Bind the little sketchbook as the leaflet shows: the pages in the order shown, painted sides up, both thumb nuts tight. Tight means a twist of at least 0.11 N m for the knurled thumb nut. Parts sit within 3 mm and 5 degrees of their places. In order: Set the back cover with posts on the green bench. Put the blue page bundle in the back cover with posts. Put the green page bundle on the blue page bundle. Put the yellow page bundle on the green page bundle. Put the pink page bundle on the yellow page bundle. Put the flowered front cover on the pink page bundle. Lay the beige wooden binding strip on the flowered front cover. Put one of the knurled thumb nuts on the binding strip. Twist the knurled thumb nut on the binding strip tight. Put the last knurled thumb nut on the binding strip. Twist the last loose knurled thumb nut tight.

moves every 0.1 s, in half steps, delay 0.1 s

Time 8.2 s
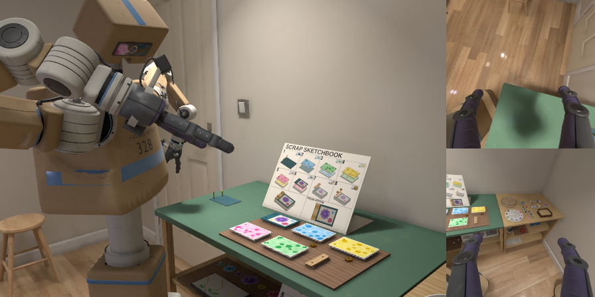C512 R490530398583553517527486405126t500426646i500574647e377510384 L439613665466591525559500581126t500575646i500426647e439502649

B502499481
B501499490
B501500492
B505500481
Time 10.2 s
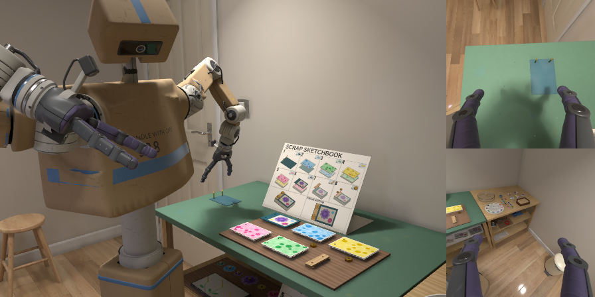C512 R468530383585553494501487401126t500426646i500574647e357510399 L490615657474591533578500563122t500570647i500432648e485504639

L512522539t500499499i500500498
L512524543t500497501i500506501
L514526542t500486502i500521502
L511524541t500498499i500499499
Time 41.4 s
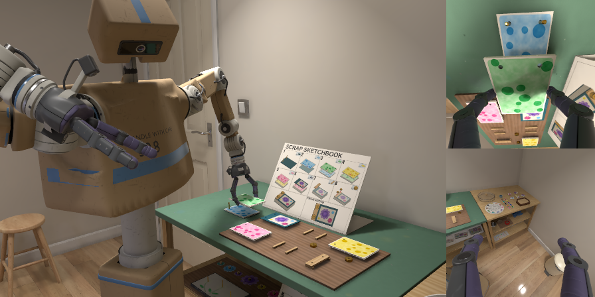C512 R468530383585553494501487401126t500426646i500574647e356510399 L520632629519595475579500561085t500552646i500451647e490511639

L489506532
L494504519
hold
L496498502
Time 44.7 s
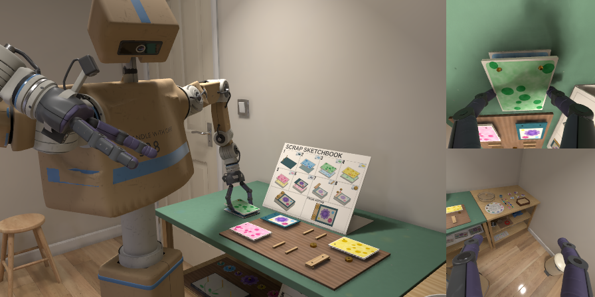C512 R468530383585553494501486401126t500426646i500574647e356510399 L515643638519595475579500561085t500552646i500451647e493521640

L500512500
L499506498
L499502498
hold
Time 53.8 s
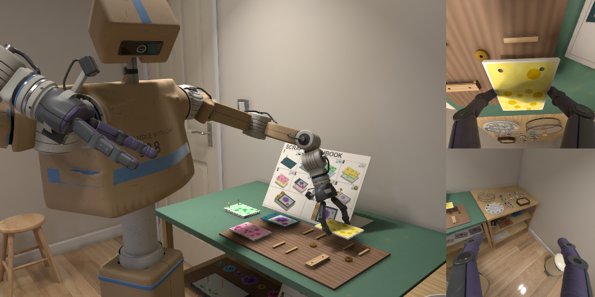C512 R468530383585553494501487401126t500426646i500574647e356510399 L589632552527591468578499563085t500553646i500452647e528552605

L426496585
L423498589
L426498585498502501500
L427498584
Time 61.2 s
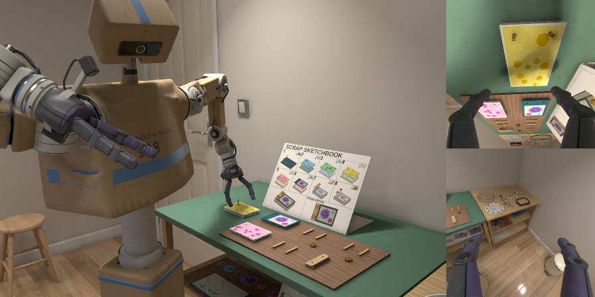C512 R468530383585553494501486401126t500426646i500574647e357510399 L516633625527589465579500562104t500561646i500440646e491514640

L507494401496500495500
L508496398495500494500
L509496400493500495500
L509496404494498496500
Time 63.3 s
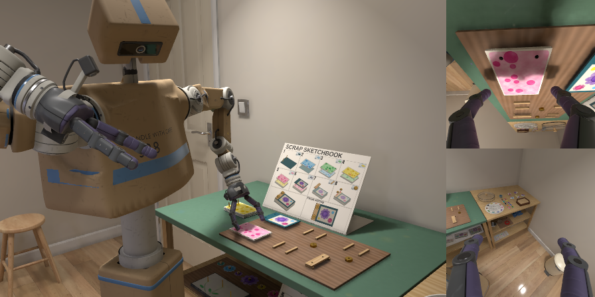C512 R468530383585553494501487401126t500426646i500574647e357510399 L520638578533585458578500563104t500561646i500440646e498531638

L498522501
L498518501
L498510501
L498506501
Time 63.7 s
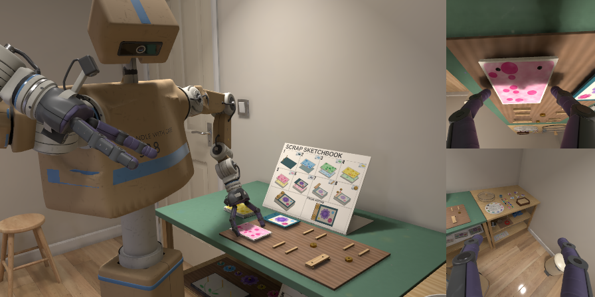C512 R468530383585553494501487401126t500426646i500574647e357510399 L520643578533585458578500563104t500561646i500440646e499536637

hold
hold
Lt500494500i500507500
Lt500488500i500513500
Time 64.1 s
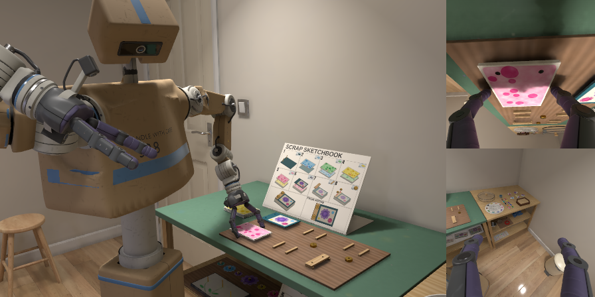C512 R468530383585553494501487401126t500426646i500574647e357510399 L520644578533585458578500563104t500561646i500440646e499537637

Lt500489500
Lt500493500i500506500
Lt500504501i500505501
Lt500499501i500512501
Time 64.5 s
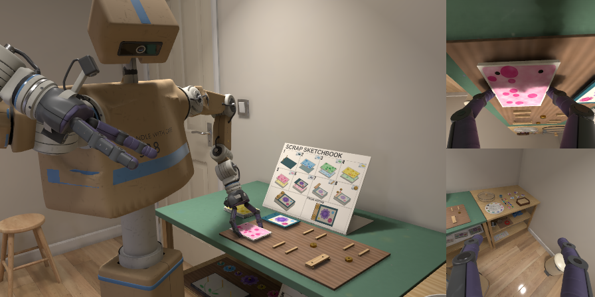C512 R468530383585553494501487401126t500426646i500574647e357510399 L520644578533585458578500563088t500553646i500449646e499537637

Lt500493501i500518500
Lt500489500i500515499
Lt500485499i500517498
Lt500485499
Li500518499
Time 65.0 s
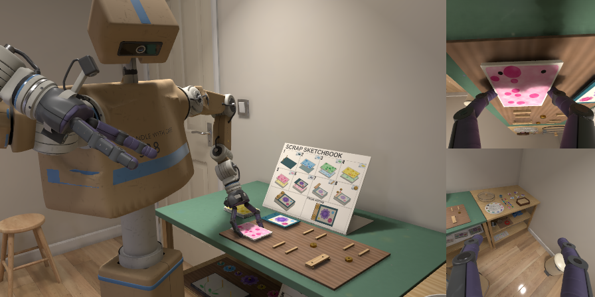C512 R468530383585553494501487401126t500426646i500574647e357510399 L520644578533585458578500563085t500553646i500452647e499537637

Lt500488500i500520499
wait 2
L500494500
L499488503
L498474510
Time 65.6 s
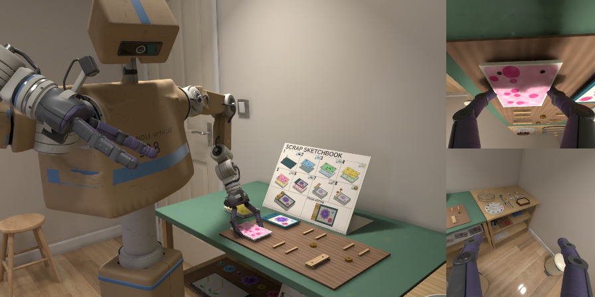C512 R468530383585553494501487401126t500426646i500574647e357510399 L520643579533585458578500563085t500553646i500452647e499536637

L496462520
L496452538
L497452557
L495460578500502500500e469432510
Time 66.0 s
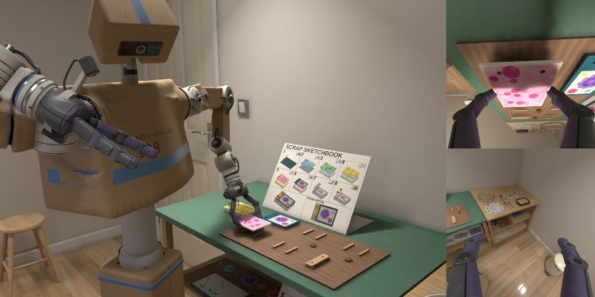C512 R468530383585553494501487401126t500426646i500574647e357510399 L519636584533585459578500563084t500553646i500452647e497528639

L494472594e472442507
L492484604
L491496609
L493498614500502500500
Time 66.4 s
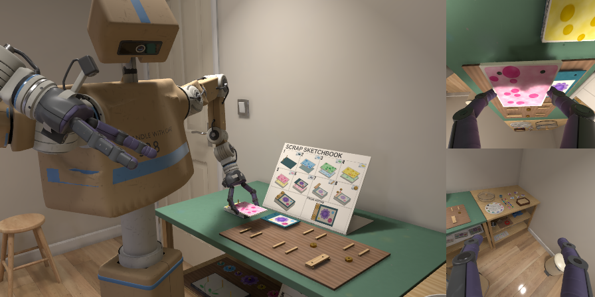C512 R468530383585553494501487401126t500426646i500574647e356510399 L518631604533585458579500562084t500553646i500452647e492516640

L493500610
L494502603
L494504589
L495506571
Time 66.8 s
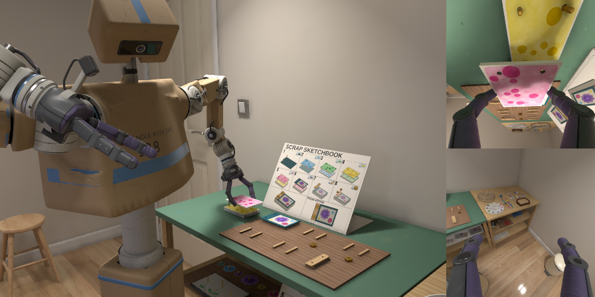C512 R468530383585553494501487401126t500426646i500574647e356510399 L517632626532585458579500561084t500553646i500452647e491517640

L497506553
L499506534
L498504519502500499500
L499500507
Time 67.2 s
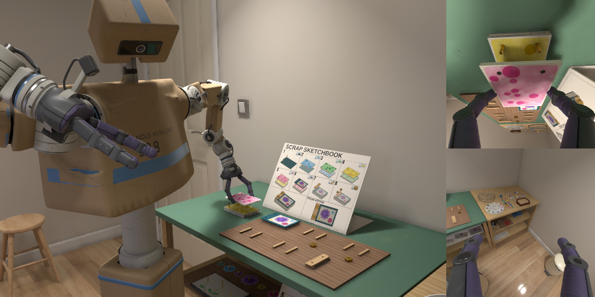C512 R468530383585553494501486401126t500426646i500574647e357510399 L516633637532585458579500561084t500553646i500452647e492524640

hold
hold
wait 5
L497500499
L496504502
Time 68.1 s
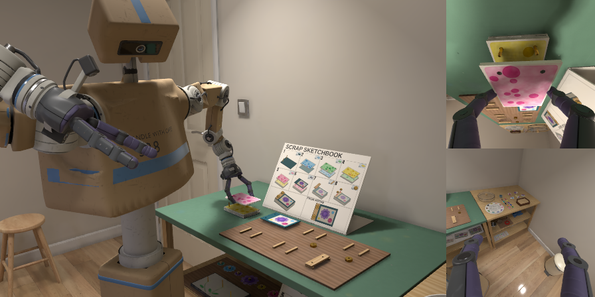C512 R468530383585553494501486401126t500426646i500574647e357510399 L516633637533585458579500561084t500553646i500452647e492524640

L493510503498500501500
L494512505
L493514503
L496512502
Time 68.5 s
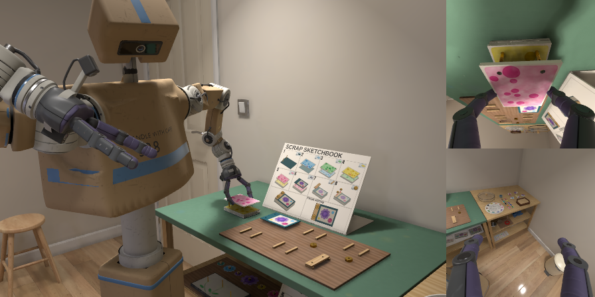C512 R468530383585553494501486401126t500426646i500574647e357510399 L515636638532585457579501561084t500553646i500452647e494529640

L497510499
L497510499
L497510499
L500512500
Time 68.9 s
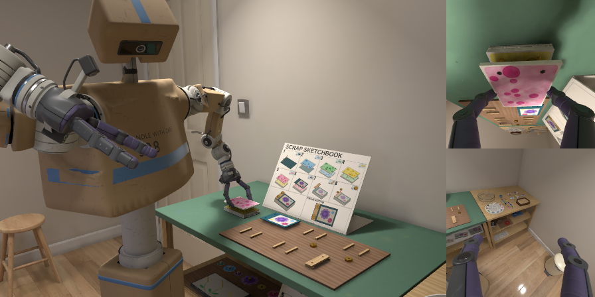C512 R468530383585553494501486401126t500426646i500574647e357510399 L515638638532585457579501561084t500553646i500452647e494531639

L502514499
L499516498
L497512499
L498508501
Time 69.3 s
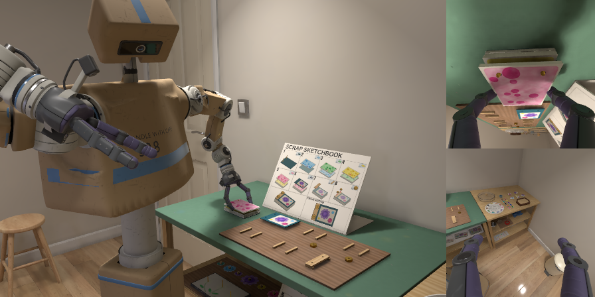C512 R468530383585553494501486401126t500426646i500574647e357510399 L515642638532585457579501561084t500553646i500452647e495536639

Le495504503
hold
hold
hold
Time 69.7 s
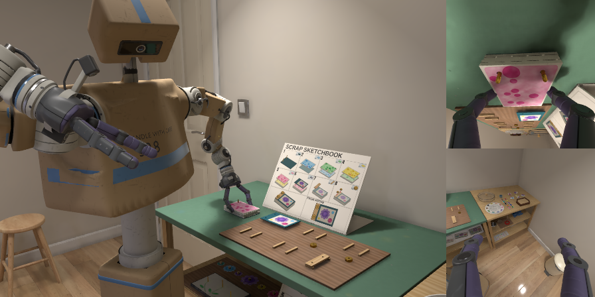C512 R468530383585553494501486401126t500426646i500574647e357510399 L514643638532585457579501561084t500553646i500452647e494537638

L500496500t500490500i500514499
Lt500497500i500505500
L500494500t500501500i500499500
Lt500503500i500497500
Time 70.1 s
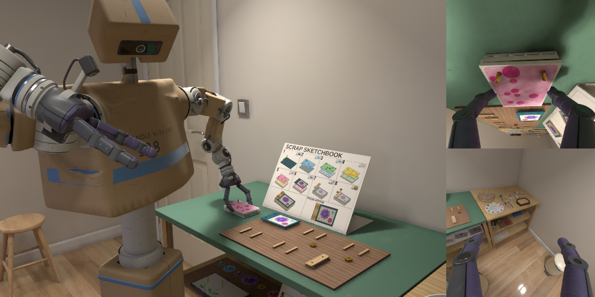C512 R468530383585553494501486401126t500426646i500574647e357510399 L515643638532585458579500561087t500554646i500451646e494537639

L499496498t500505500i500495500
Lt500509500i500489500
Lt500505500i500491500
hold
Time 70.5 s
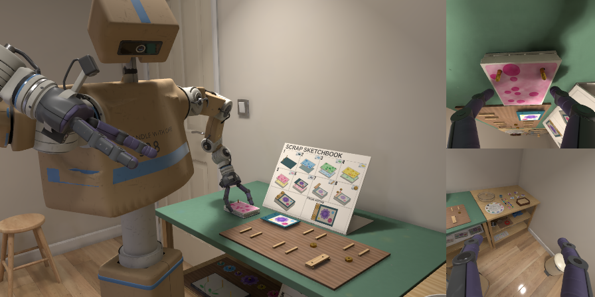C512 R468530383585553494501486401126t500426646i500574647e357510399 L515643638532585458579500561102t500561646i500443647e494537639

Lt500499500i500499500
L499492498
L499484498
L505474496
L513464489
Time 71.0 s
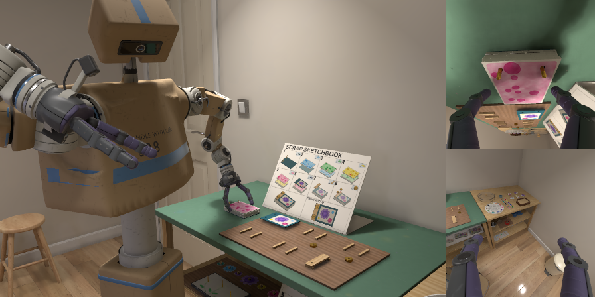C512 R468530383585553494501486401126t500426646i500574647e357510399 L515641638532585458579500561104t500561646i500440647e495533639

L525460474501500502500
L539460461504500503500
L552470446507500505500
L562480435509500509500
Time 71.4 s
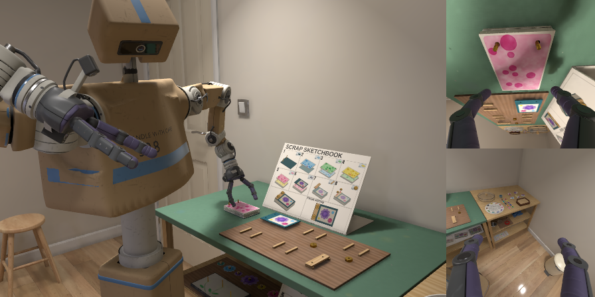C512 R468530383585553494501486401126t500426646i500574647e357510399 L521634632532586459579500561104t500561646i500440647e494519639

L568486429512500512500
L570492428515498513500
L567494432517498512500
L563496434515500513500
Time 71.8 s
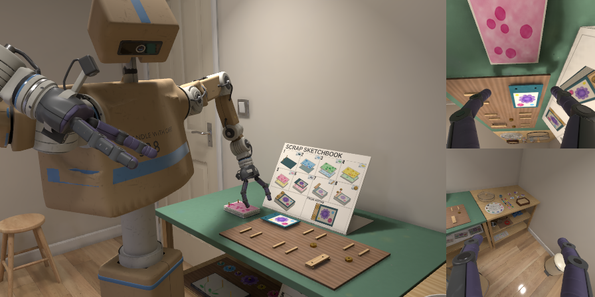C512 R468530383585553494501486401126t500426646i500574647e357510399 L535632618526591467578500562104t500561646i500440647e496516638

L558496441512500512500
L551498449511498508500
L539500461
L526502472
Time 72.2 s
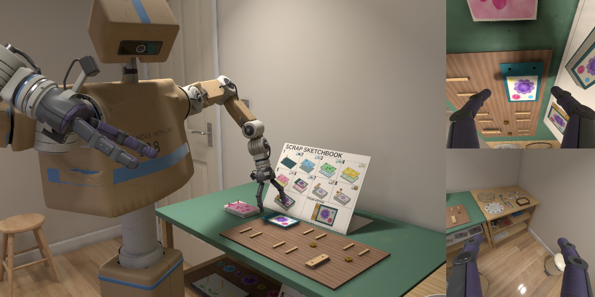C512 R468530383585553494501486401126t500426646i500574647e357510399 L546632607520595475578500563104t500561646i500440647e499522638

L515502481
L510500488
hold
hold
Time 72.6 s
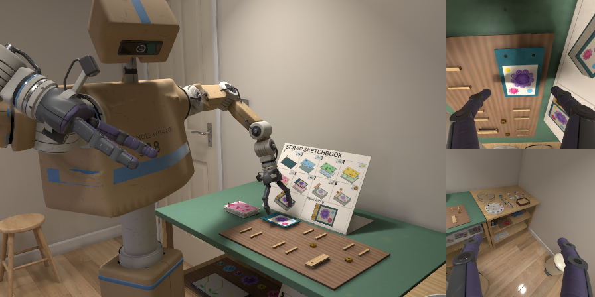C512 R468530383585553494501487401126t500426646i500574647e357510399 L551633603520595476578500563104t500561646i500440647e501527637

L498498501
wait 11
L497506499
L497516499
L497530499500502500500
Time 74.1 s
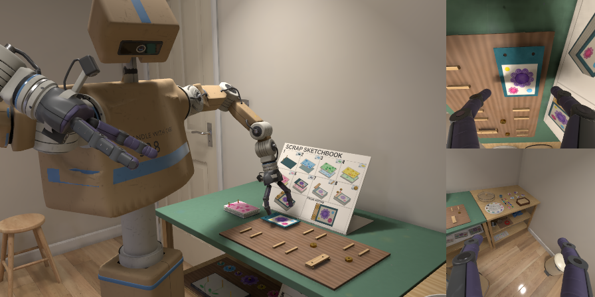C512 R468530383585553494501487401126t500426646i500574647e357510399 L551633603520595476578500563104t500561646i500440647e501527637

L498540501
L496538502
L496528502
L497518499
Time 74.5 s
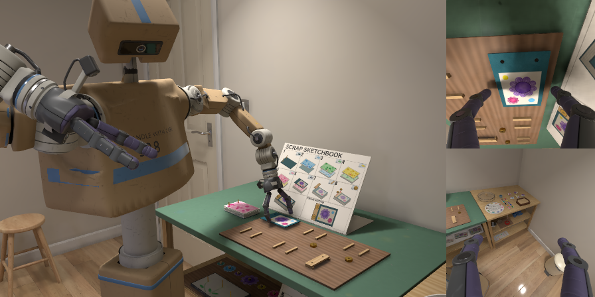C512 R468530383585553494501487401126t500426646i500574647e357510399 L551641603519595475578501562104t500561646i500440647e502533635

L498510501
hold
hold
Lt500494500i500506500
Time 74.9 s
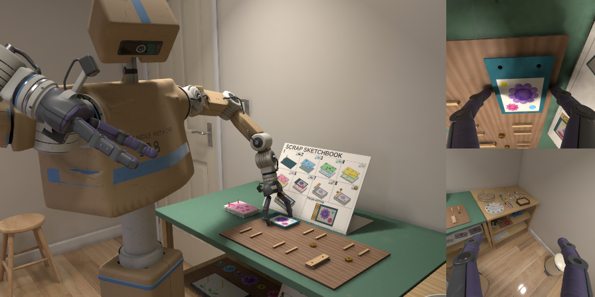C512 R468530383585553494501487401126t500426646i500574647e357510399 L550644603519595475578500562104t500561646i500440647e503536635

Lt500488500i500512500
Lt500489500
Lt500500501i500503501
L499498498t500498501i500507501
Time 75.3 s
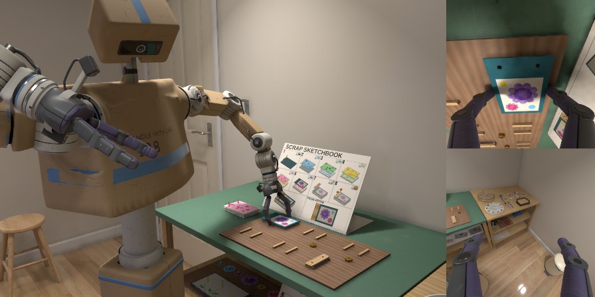C512 R468530383585553494501487401126t500426646i500574647e357510399 L551644603519595475578500562088t500552646i500448647e503536635

Lt500494501i500512501
Li500512500
Lt500491499i500514499
Li500515499
Lt500490500
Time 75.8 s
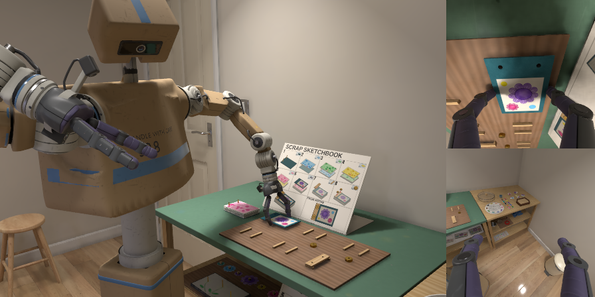C512 R468530383585553494501487401126t500426646i500574647e356510399 L551644602519595475578500562085t500552646i500450647e503536635

hold
hold
L498494501
L496486502
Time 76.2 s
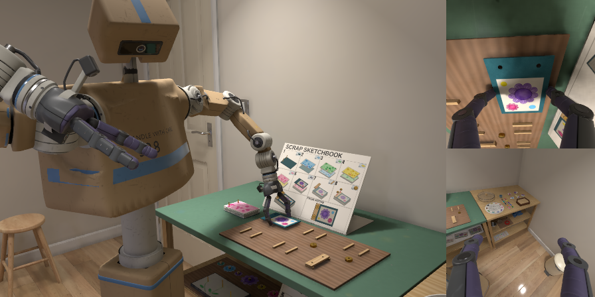C512 R468530383585553494501487401126t500426646i500574647e357510399 L551644603519595475578500562085t500552646i500450647e503536635

L492474506
L485462514
L471452527
L459450540
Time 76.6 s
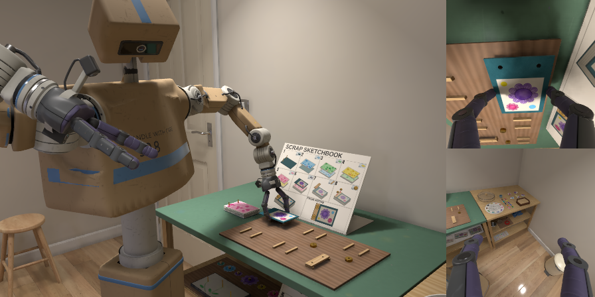C512 R468530383585553494501487401126t500426646i500574647e357510399 L548637606520595476578500562085t500552646i500450647e501527637

L445460551
L433472564500502500500
L426486572
L421494576500502500500
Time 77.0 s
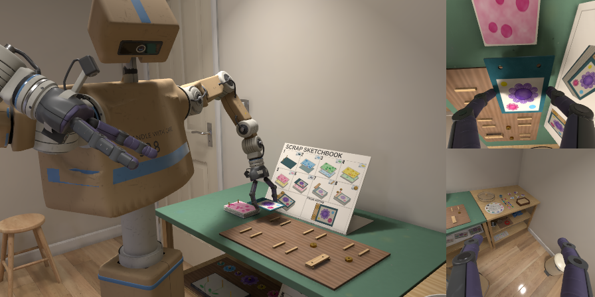C512 R468530383585553494501487401126t500426646i500574647e356510399 L537631616519595476579500562085t500552646i500450647e497516638

L427500573e479478503
L435502563500502500500
L447506550
L460506537
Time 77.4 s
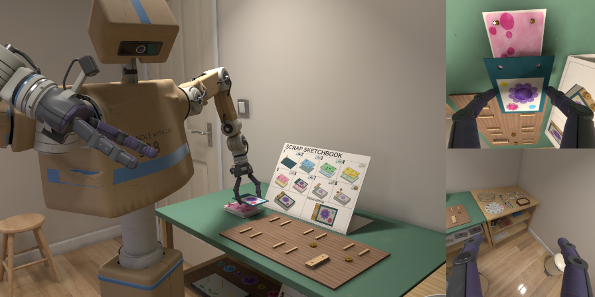C512 R468530383585553494501486401126t500426646i500574647e357510399 L522632631519595476579500561085t500552646i500450647e494511638

L476506523
L485504514
hold
L496498502
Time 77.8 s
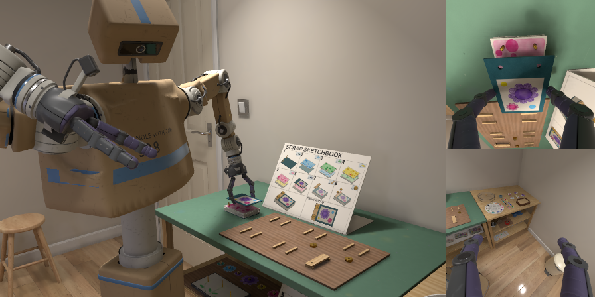C512 R468530383585553494501486401126t500426646i500574647e357510399 L517633635519595476579500561085t500552646i500450647e493512638

hold
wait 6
L498500501
L495502504
L493506508498500501500
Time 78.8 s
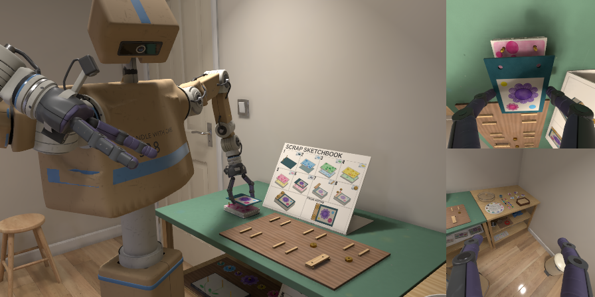C512 R468530383585553494501486401126t500426646i500574647e357510399 L517634636519595476579500561085t500552646i500450647e493512639

L491510509
L491512509497500499500
L489512510499500498500
L495512507
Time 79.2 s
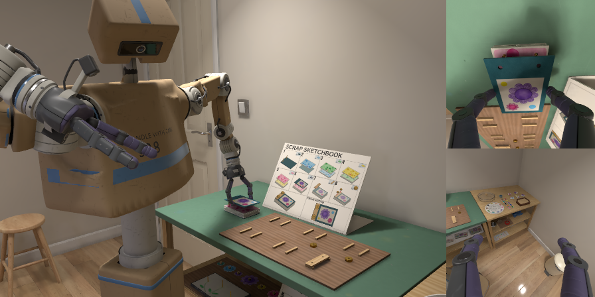C512 R468530383585553494501486401126t500426646i500574647e357510399 L515636638519595474579501561085t500552646i500450647e494516639

L497510504
L498510501
L497510499
L499512498
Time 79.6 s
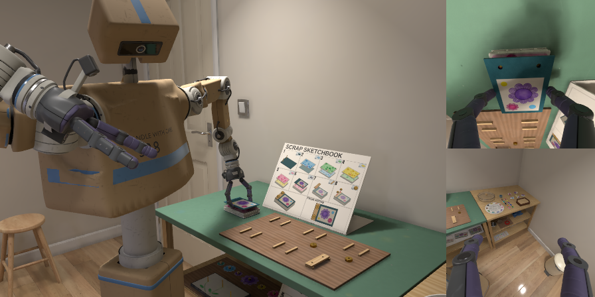C512 R468530383585553494501486401126t500426646i500574647e357510399 L515639638519595474579500561085t500552646i500450647e494518639

L500512500
L500510500
L499506498
hold
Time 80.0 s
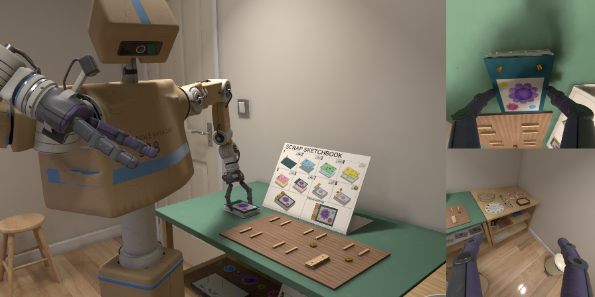C512 R468530383585553494501486401126t500426646i500574647e357510399 L515642638519595474579500561085t500552646i500450647e495521639

hold
L498498501
hold
Lt500493500i500511500
Lt500498500i500504500
L499496498t500501500i500499500
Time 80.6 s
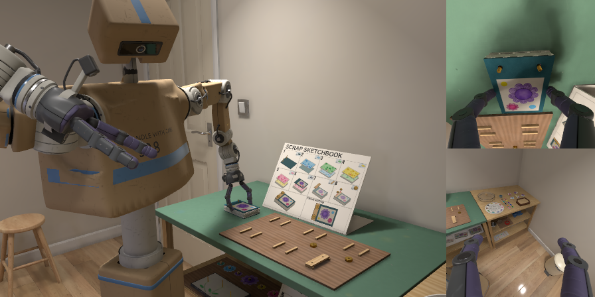C512 R468530383585553494501486401126t500426646i500574647e357510399 L515642639519595475579500561086t500552646i500450647e495521639

Lt500503500i500497500
L500494500t500505500i500495500
Lt500509500i500490500
Lt500506500i500493500
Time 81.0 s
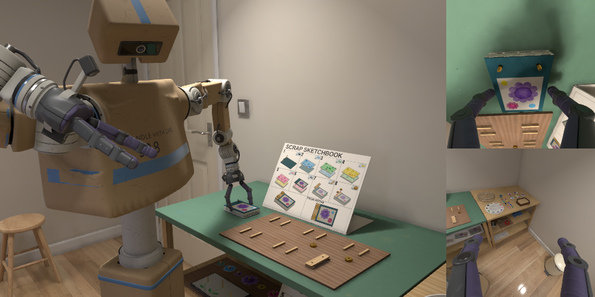C512 R468530383585553494501486401126t500426646i500574647e357510399 L515641639519595475579500561094t500557646i500446647e495521639

hold
hold
L499490498t500499500
L500482496
L506470484
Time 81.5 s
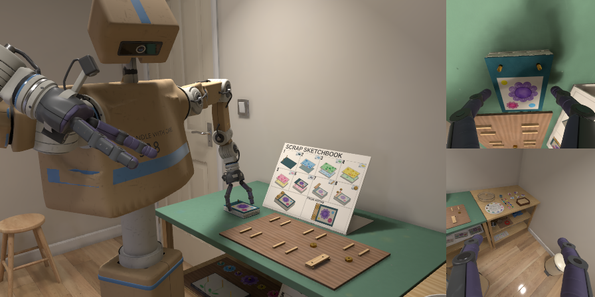C512 R468530383585553494501486401126t500426646i500574647e357510399 L515641638519595475579500561104t500561646i500440647e495520639

L513464467
L522464445
L531470427497500499500
L539478410
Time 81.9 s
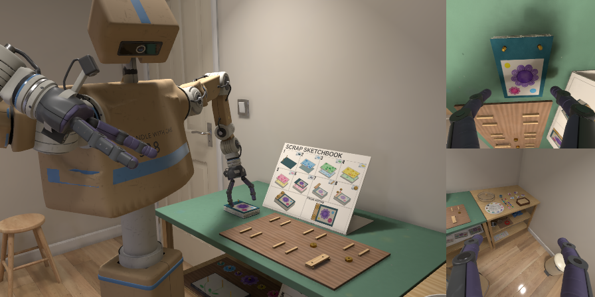C512 R468530383585553494501486401126t500426646i500574647e357510399 L518634630520595475579500561103t500560646i500440647e493512638

L542488404497500499500
L542494399497500499500
L542496399496500497500
L543498397
